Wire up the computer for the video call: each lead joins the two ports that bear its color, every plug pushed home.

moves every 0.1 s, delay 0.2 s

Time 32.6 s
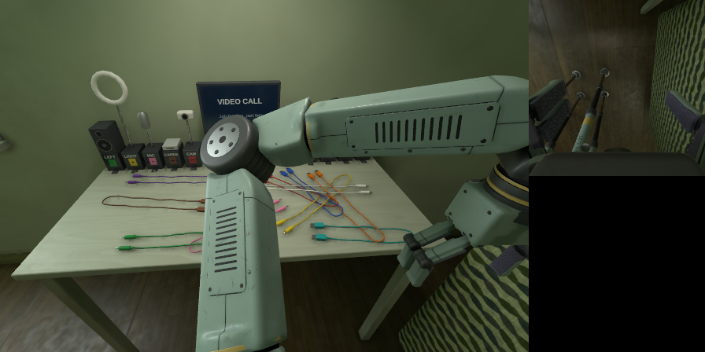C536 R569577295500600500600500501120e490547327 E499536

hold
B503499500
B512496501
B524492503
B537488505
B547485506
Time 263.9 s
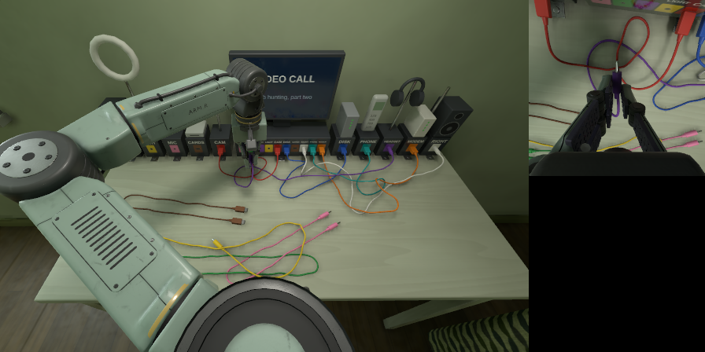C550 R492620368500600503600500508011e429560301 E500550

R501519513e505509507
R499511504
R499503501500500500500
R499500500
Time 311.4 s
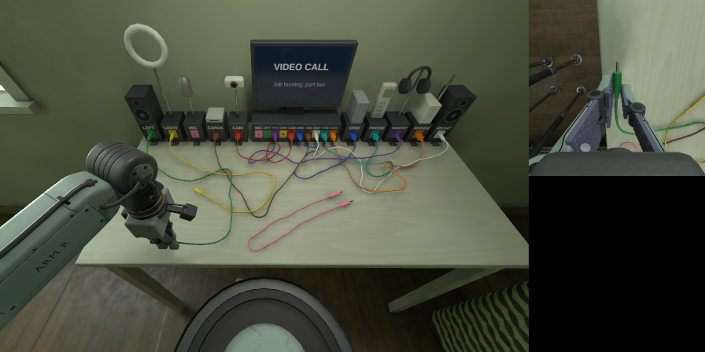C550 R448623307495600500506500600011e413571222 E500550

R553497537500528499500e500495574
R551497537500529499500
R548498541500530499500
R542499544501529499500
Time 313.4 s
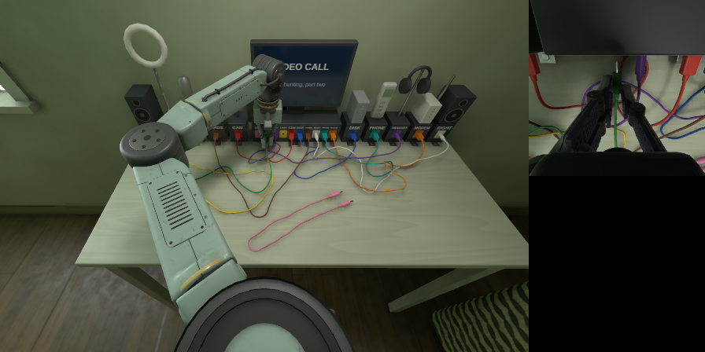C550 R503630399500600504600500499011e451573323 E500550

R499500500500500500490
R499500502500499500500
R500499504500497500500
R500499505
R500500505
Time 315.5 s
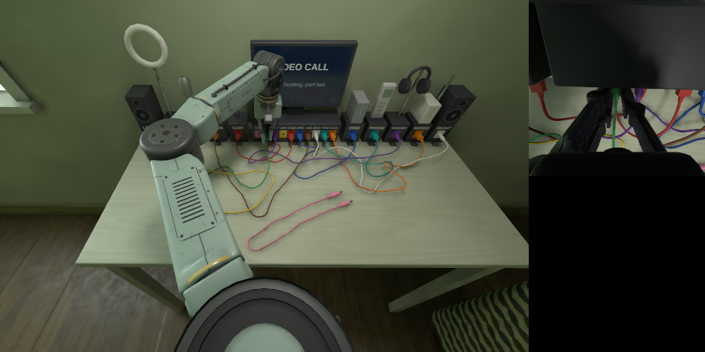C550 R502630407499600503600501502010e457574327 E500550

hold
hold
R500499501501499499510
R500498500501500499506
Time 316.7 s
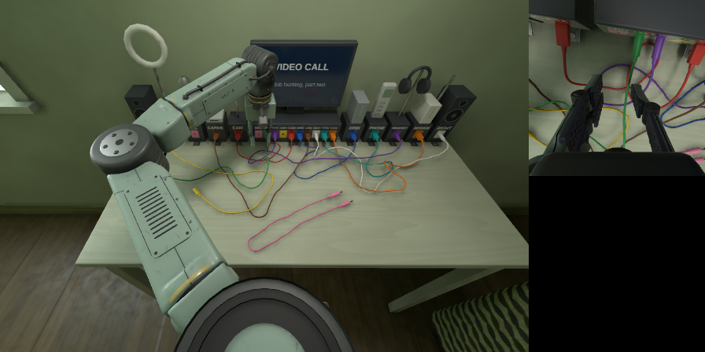C550 R494622392499600507599500516038e443570318 E500550

R450503463498473499500
R451503464499474499500
R450503463499474500500
R451502464499476500500e476501455
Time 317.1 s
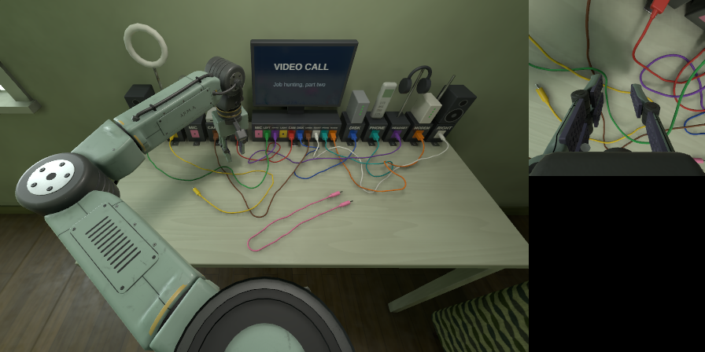C550 R474623376498600506586499551038e427570300 E500550

R453503466499479500500e480499456
R456503468499483500500e484500459
R469502477499490500500e489501468
R481501487499496500500
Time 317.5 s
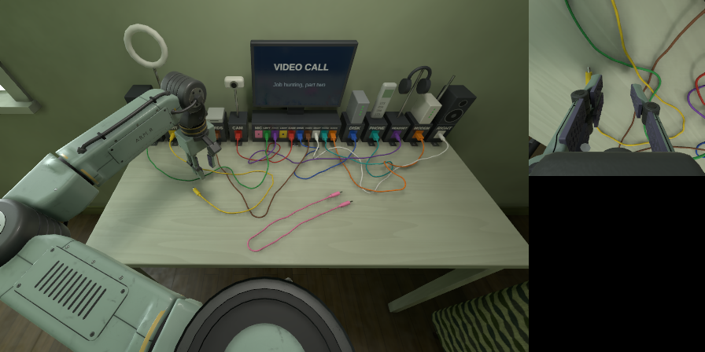C550 R453624361497600505565499576038e416572280 E500550

R491500494499498500500
hold
hold
hold
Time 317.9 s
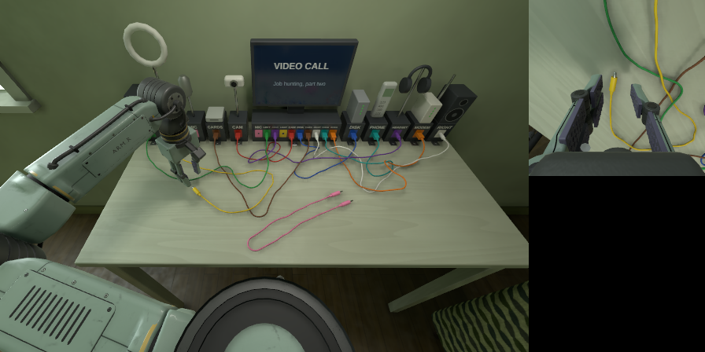C550 R446624356497600504559499580038e413572271 E500550

R502505497499503501485
R504512493499506501500
R507521489499511500500
R509526487500514500500
R507526491500510500500e498511493
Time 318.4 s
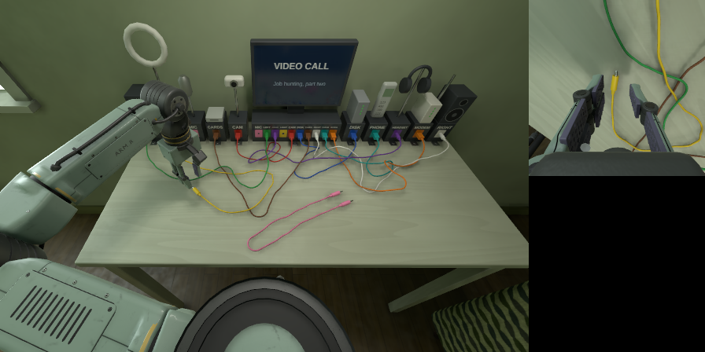C550 R447626354496600503563500578031e413573270 E500550

R503521496500504500500
R501515499
R500509500500500500486
hold
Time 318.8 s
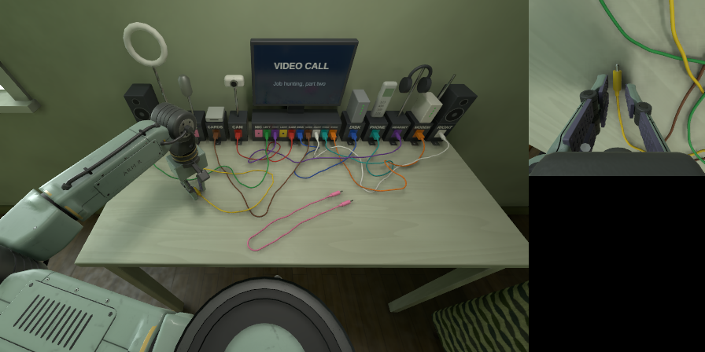C550 R450636351496600503573501568023e412578268 E500550

hold
hold
hold
hold
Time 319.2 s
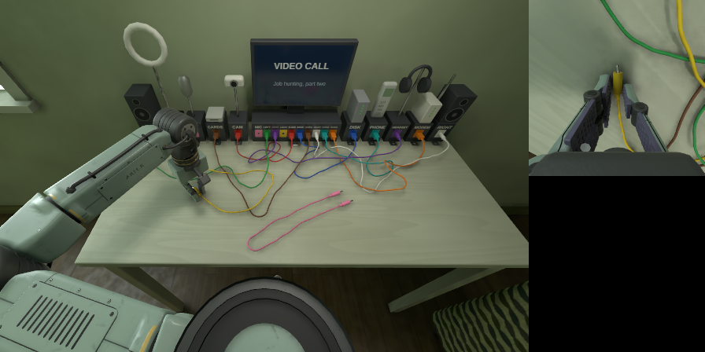C550 R450638351496600503573501568013e412579268 E500550

R500500500
R500493500500500500497
R502483501
R508468506500504500500
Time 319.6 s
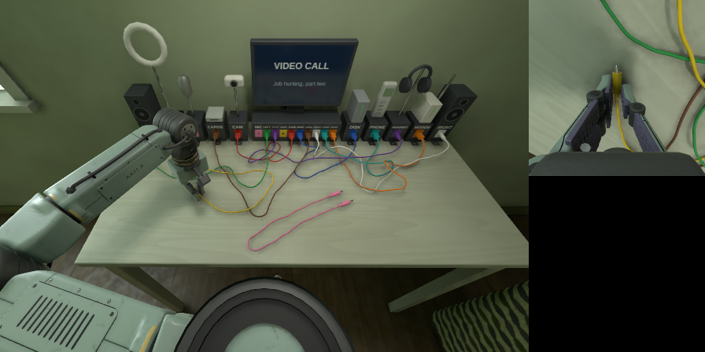C550 R450638350496600503573501568011e412579268 E500550

R518460513500508499500e505479518
R533469523500512499500e511482534
R545483531500515500500e517489546
R551495535500517500500e522495551
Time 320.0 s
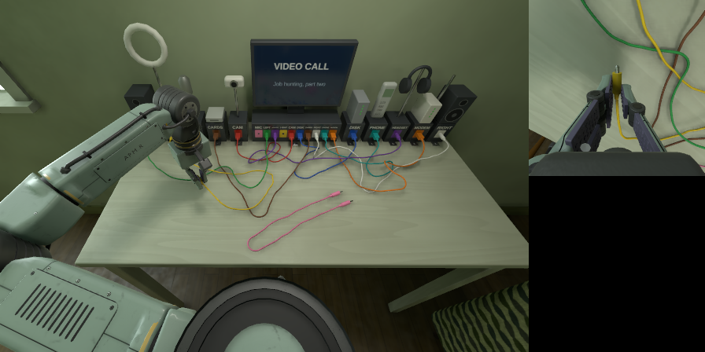C550 R455625354497600503578500562011e413574272 E500550

R553498537500519500500e528497554
R553499537500520500500e530499550
R553500536500521500500e534499548
R553500536501520500500e537499545
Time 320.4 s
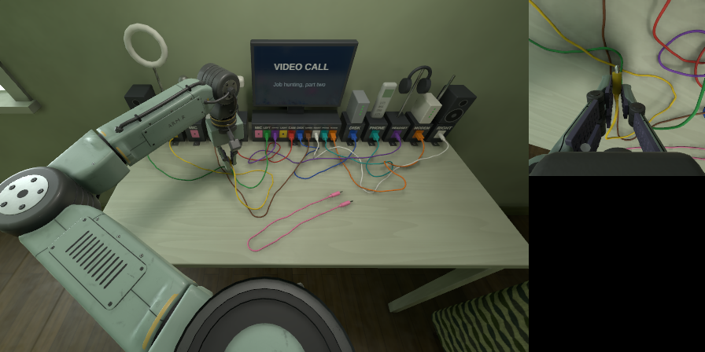C550 R477622370498600503592501539011e422570293 E500550

R553499537501519500500e540499542
R554500538501517500500e545500541
R552502537501514500500e548500538
R545510535501510500500e545504531
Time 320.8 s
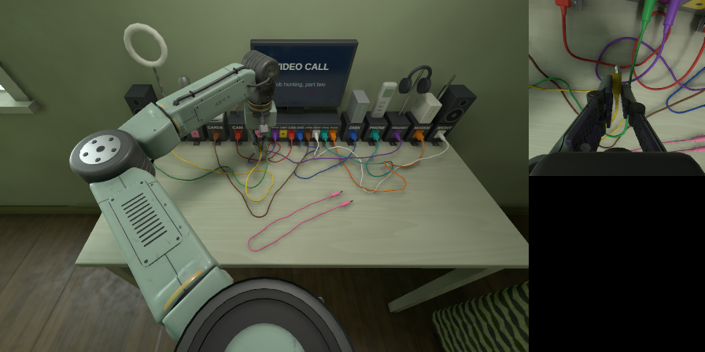C550 R499622385499600503599501512011e438570313 E500550

R534518530501505499500
R520521522501502499500
R506518512
R499511504
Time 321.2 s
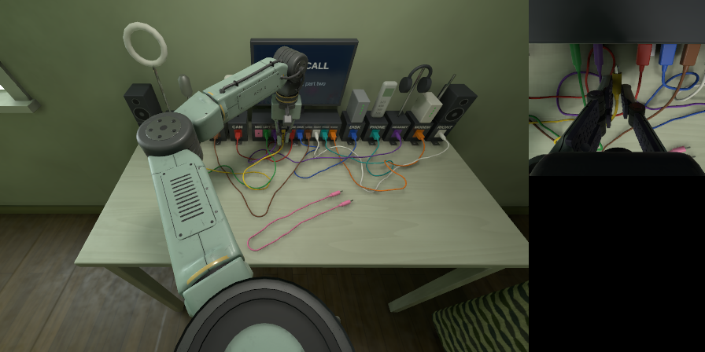C550 R517626399500600503600500499011e458571327 E500550

hold
hold
hold
R499500501500499500495
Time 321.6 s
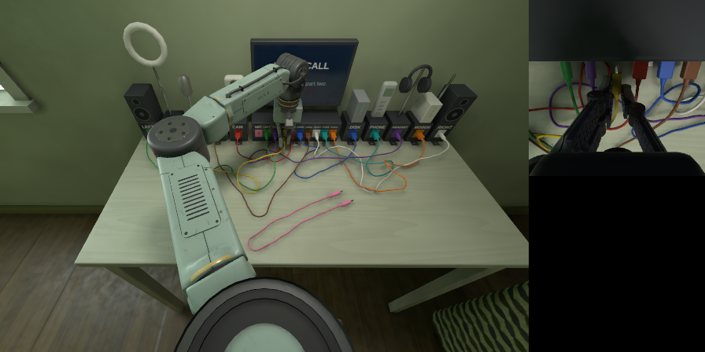C550 R518630400500600504600500499011e460574328 E500550

R499499503
R499499505500499500500
R499499505
R500500506
R500500506
